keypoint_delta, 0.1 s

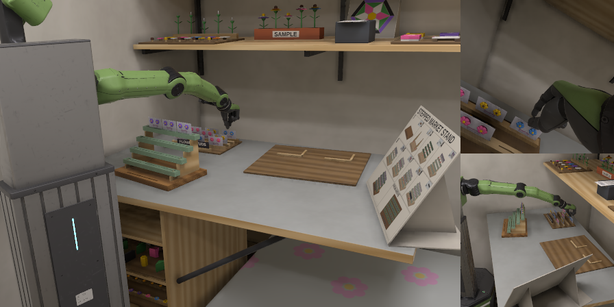R -18 477 1945, 3 96 29, 48 -27 83, 0, tips 20 37 125, 21 57 125, 5 34 78, -9 33 67. Base. Camera 559, -1 30 95, 100 3 0

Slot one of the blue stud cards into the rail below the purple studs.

R500507498503499501503499501t500500500m500500501r500500500 B500500500
